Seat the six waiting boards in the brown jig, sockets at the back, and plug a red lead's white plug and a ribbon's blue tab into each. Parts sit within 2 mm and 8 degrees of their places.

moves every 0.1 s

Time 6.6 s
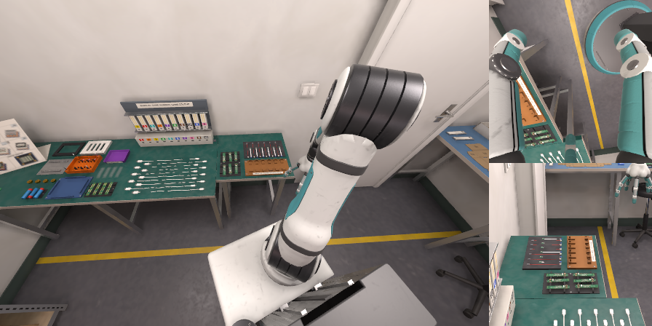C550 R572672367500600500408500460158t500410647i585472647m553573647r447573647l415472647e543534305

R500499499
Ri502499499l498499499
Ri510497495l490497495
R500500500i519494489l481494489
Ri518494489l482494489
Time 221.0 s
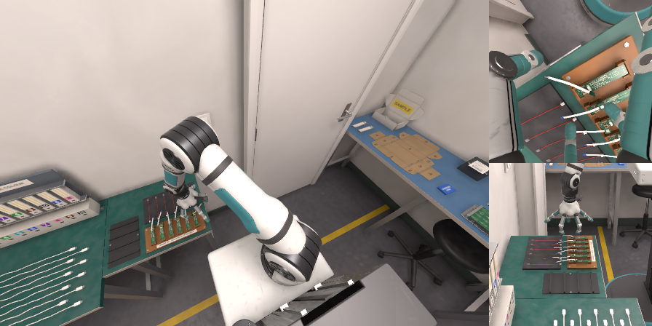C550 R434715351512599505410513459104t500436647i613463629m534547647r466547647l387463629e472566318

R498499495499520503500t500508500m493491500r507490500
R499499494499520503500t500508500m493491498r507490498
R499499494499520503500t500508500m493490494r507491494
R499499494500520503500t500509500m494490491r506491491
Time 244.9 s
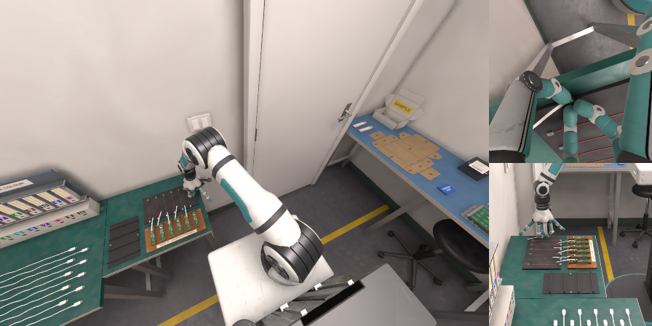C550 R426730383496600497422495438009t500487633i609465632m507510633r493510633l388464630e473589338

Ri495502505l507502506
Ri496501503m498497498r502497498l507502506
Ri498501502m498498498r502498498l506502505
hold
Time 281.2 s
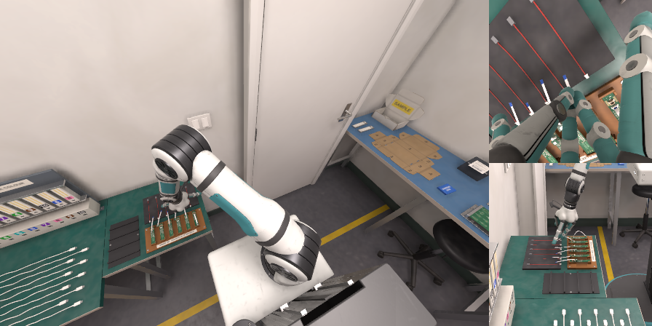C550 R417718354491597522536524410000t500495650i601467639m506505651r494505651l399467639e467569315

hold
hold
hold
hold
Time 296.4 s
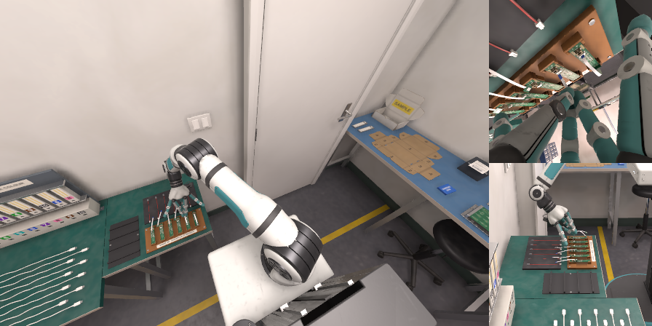C550 R422714342518574436527433430000t500495650i599468640m506505651r494505651l401468640e467596334

R505497503499499502500
R504497503500500502500
R504497503500500503500
R504497503
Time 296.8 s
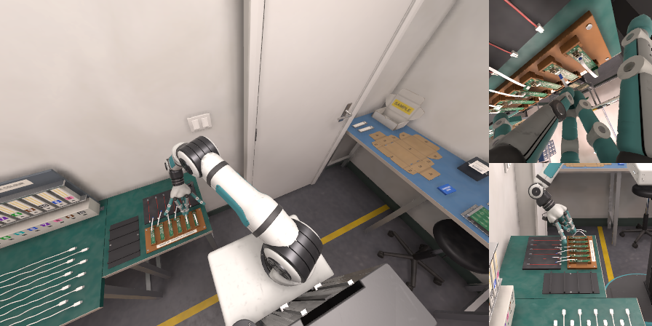C550 R424713343516574435530434431000t500495650i599468640m506505651r494505651l401468640e468595335

R503498502500500501500
hold
R501499500
hold
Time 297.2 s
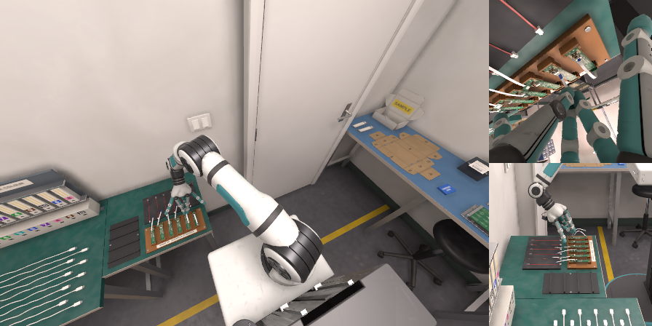C550 R424713344515575435530434431000t500495650i599468640m506505651r494505651l401468640e469595335

hold
hold
hold
hold
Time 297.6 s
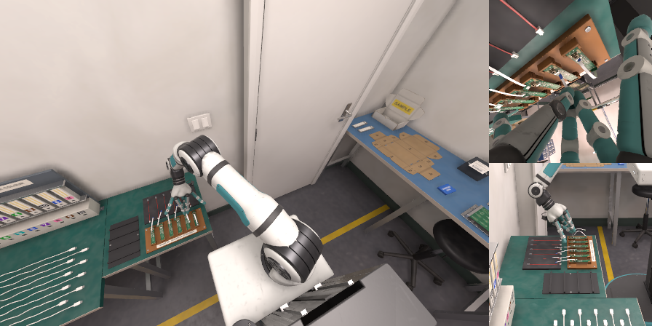C550 R424713344515575435530434431000t500495650i599468640m506505651r494505651l401468640e469595335

hold
hold
R500500498
R499502496
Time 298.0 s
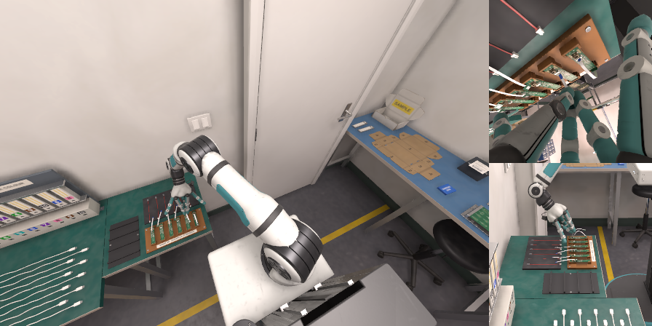C550 R424713344515575435530434431000t500495650i599468640m506505651r494505651l401468640e468595335

R499503496500501499500
R499503496
R500502496
hold
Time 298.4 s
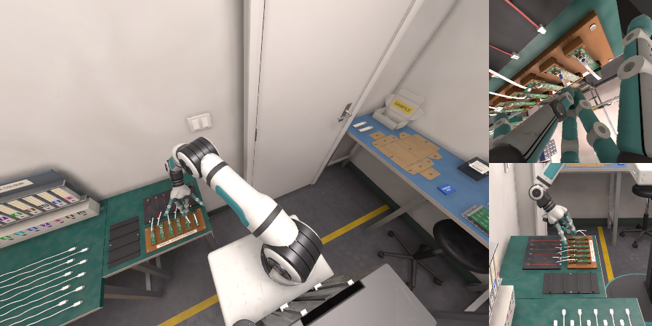C550 R423714342516574435529434431000t500495650i599468640m506505651r494505651l401468640e468596335

R501500497
hold
R501500498
R501500498
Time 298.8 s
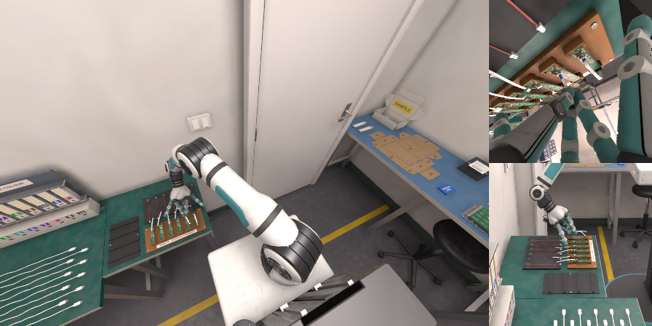C550 R423715342516574435529434431000t500495650i599468640m506505651r494505651l401468640e467596334

R501500497
R501499497
R501499498
R501500498
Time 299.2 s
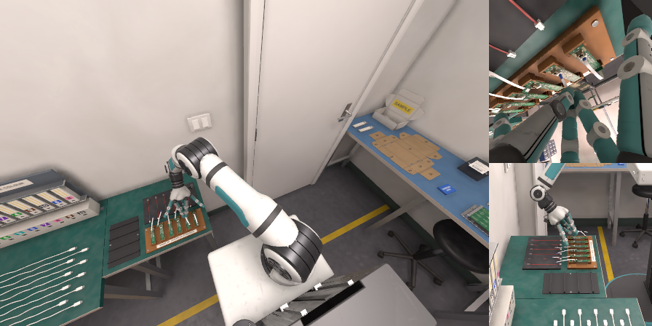C550 R423715341516574435529434431000t500495650i599468640m506505651r494505651l401468640e467596334

R501500498
R501500498
hold
R502499499
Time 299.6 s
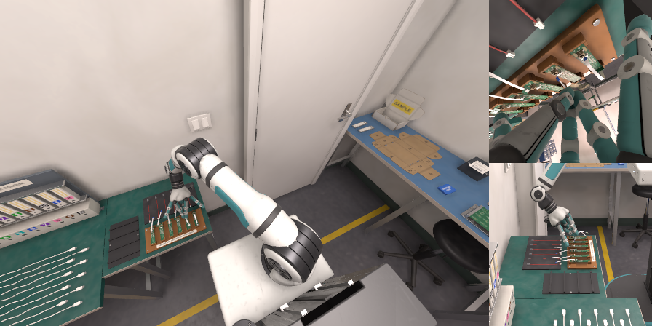C550 R423716340516574435529434431000t500495650i599468640m506505651r494505651l401468640e467596334

R503499500
hold
R501499500500500499500
R500499500500500497500
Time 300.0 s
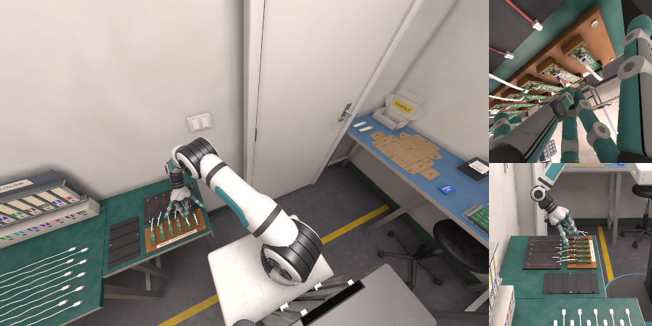C550 R423716340516574435528433431000t500495650i599468640m506505651r494505651l401468640e467596334

R499500501500500496500
R498500501500500497500
hold
hold
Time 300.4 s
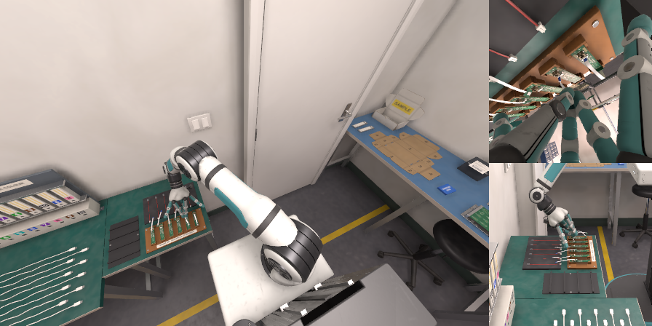C550 R422716341519573435525432431000t500495650i599468640m506505651r495505651l401468640e466599334

hold
hold
hold
hold
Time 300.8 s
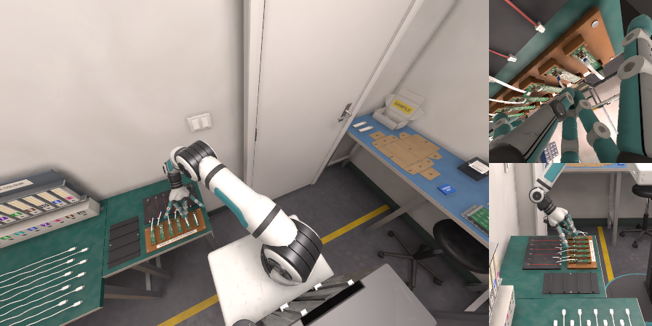C550 R422716341519573435526432431000t500495650i599468640m506505651r495505651l401468640e466599334

hold
hold
hold
R502497500501500500500
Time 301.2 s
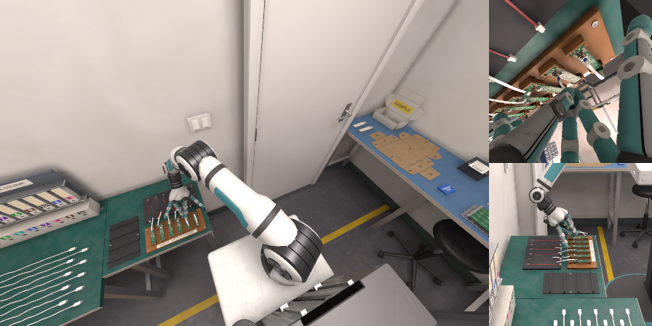C550 R422716341519573435526432431000t500495650i599468640m506505651r494505651l401468640e466599334

R502496500
R501495499
R501495500501500500500
R501495500
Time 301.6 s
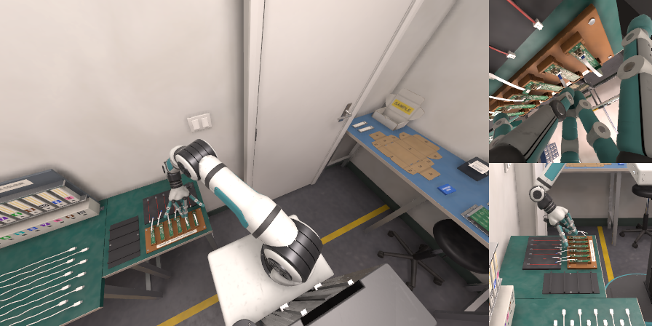C550 R422714341519574436525433430000t500495650i599468640m506505651r494505651l401468640e466597333

R502496500501500501500
R503496502500500502500
R504497504499500502500
R504497504499500502500
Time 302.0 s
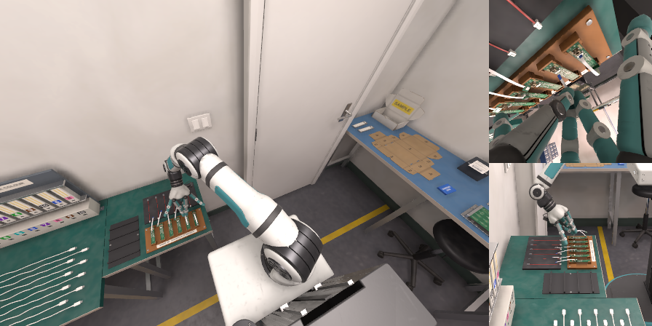C550 R423713342518575436527434430000t500495650i599468640m506505651r494505651l401468640e467595334

R504497504499500502500
R504497504499500502500
R504498503
R503498502500500501500
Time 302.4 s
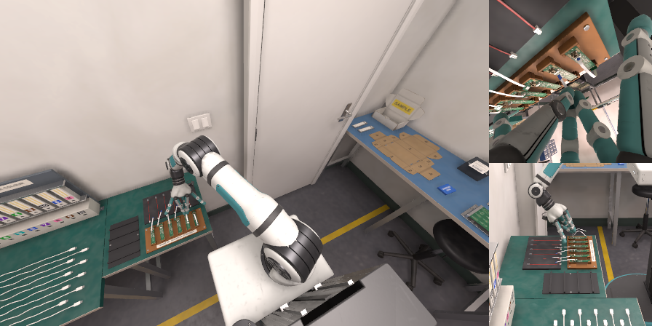C550 R424712344516574435528433431000t500495650i599468640m506505651r494505651l401468640e468595335

hold
hold
hold
hold
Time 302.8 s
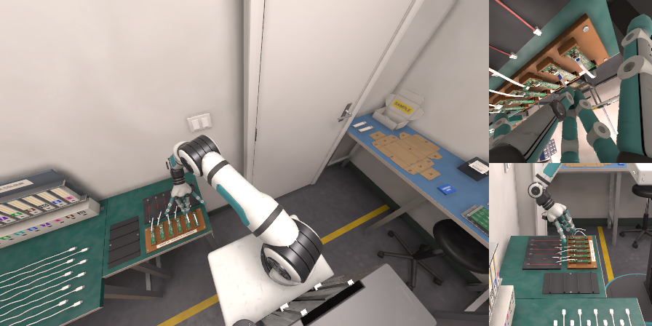C550 R424712344516574435529434431000t500495650i599468640m506505651r494505651l401468640e469595335

hold
hold
hold
hold
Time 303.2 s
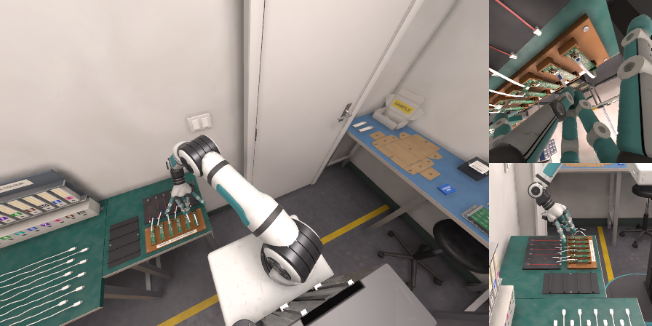C550 R424712344516574435529434431000t500495650i599468640m506505651r494505651l401468640e469595335

hold
R500501498501500499500
R498502496501500498500
R498503494502501498500
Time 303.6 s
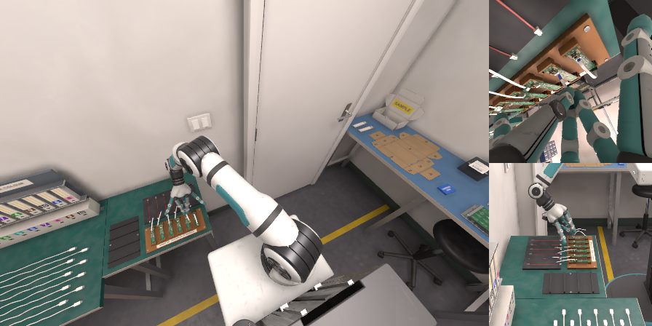C550 R423713343517575436528434430000t500495650i599468640m506505651r494505651l401468640e468595335

R499503495502501498500
R500501496
R500500497
R501500497
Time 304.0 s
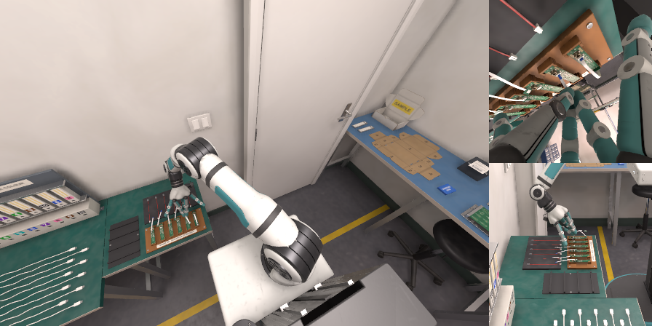C550 R423714342518575437526434429000t500495650i599468640m506505651r494505651l401468640e467595334

R501500497
R501500498
R501500498
R501500498
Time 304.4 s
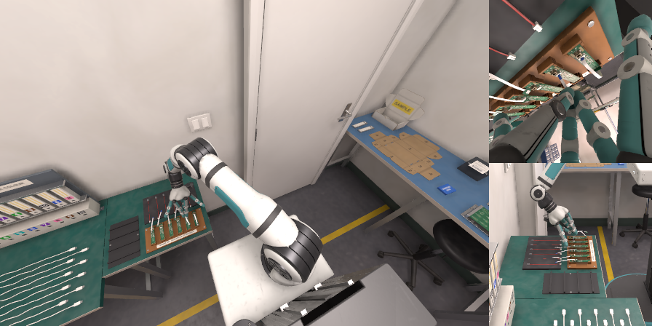C550 R423715341518575437526434429000t500495650i599468640m506505651r494505651l401468640e467595333

R501500497
R501500497
R501500498
R501500498
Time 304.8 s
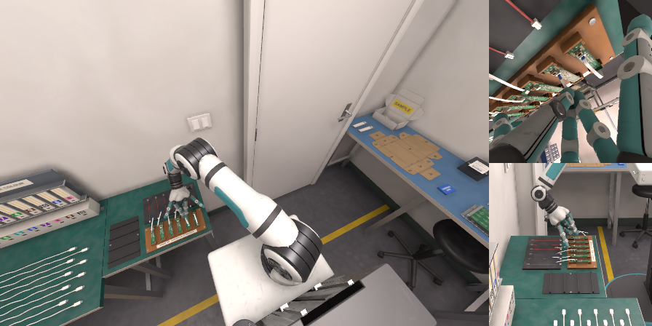C550 R422715340518575437526434429000t500495650i599468640m506505651r494505651l401468640e466595333

R501500498
R502500499
hold
R503499500
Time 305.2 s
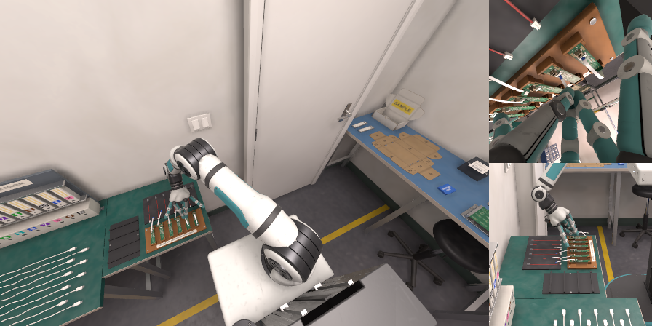C550 R423716340518575437526434429000t500495650i599468640m506505651r494505651l401468640e466595333

R503499500
R501499500500500498500
R499499501501501497500
R498500501501501497500
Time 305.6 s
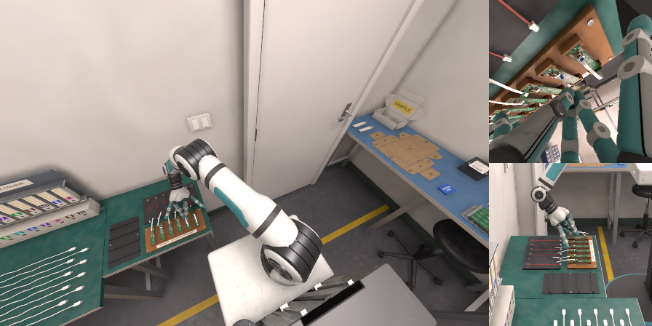C550 R423716340519575437524434429000t500495650i599468640m506505651r494505651l401468640e466596333

R499500500500500497500
hold
hold
hold
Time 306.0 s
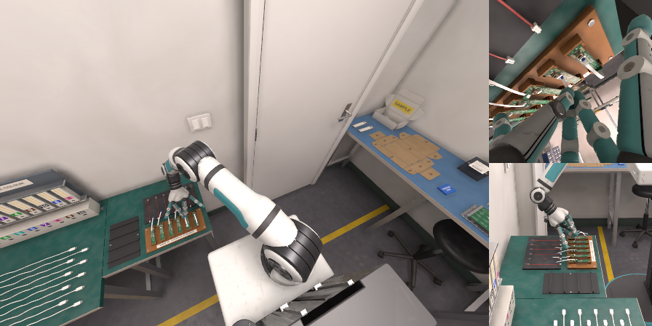C550 R422716340521575437522433429000t500495650i599468640m506505651r494505651l401468640e465598333

hold
hold
hold
hold
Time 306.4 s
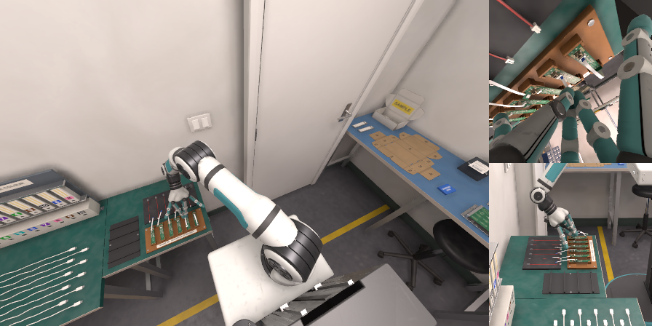C550 R422716340521575437522434429000t500495650i599468640m506505651r494505651l401468640e465598333

hold
R501498500
R501497500
R501496500
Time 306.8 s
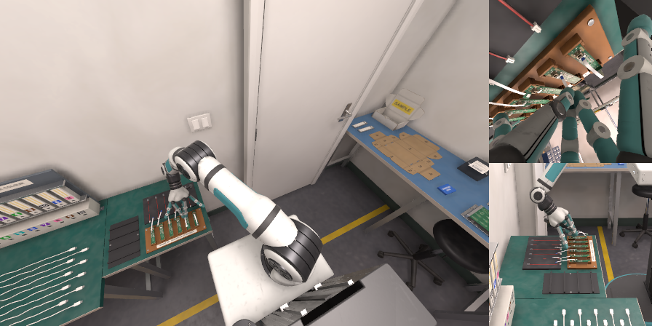C550 R422716341521575437522434429000t500495650i599468640m506505651r494505651l401468640e465598333

R501495500
R501495501
R502495501
R502495501
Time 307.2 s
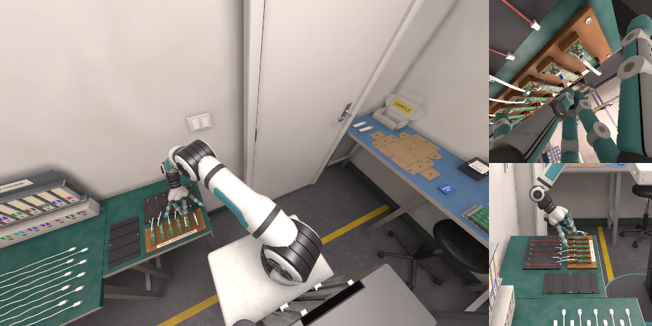C550 R422714341521575437522434429000t500495650i599468640m506505651r494505651l401468640e466597333

R503496502500500501500
R504497503500500502500
R504497503500500502500
R504497504500500502500
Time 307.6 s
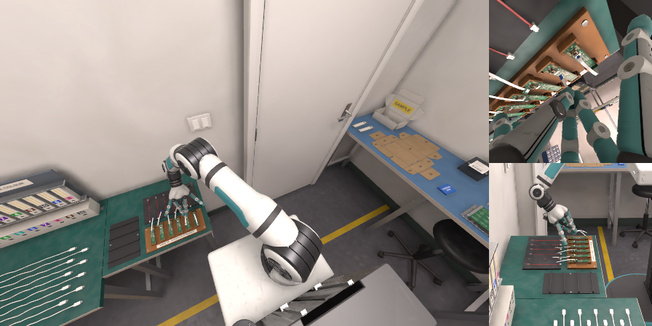C550 R423713342520575437523434429000t500495650i599468640m506505651r494505651l401468640e467595334

R504498504500500502500
R504498503500500502500
hold
R501498500500499501500
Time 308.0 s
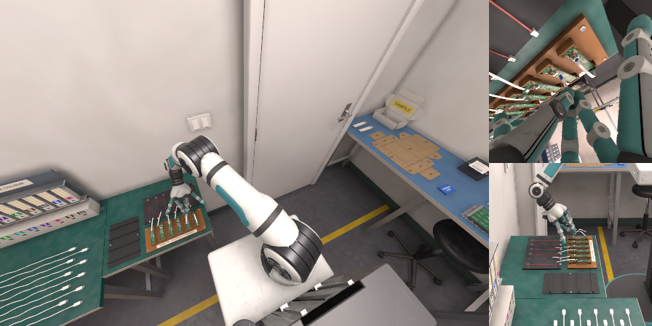C550 R424713344518575437525434429000t500495650i599468640m506505651r494505651l401468640e468594334

R501498500
hold
hold
hold
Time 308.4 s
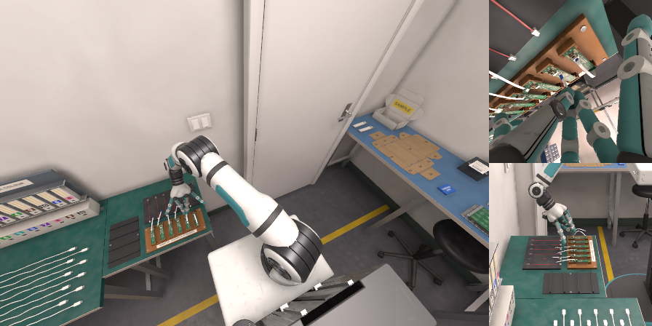C550 R424712344518575437526435429000t500495650i599468640m506505651r494505651l401468640e468594334

hold
hold
hold
hold
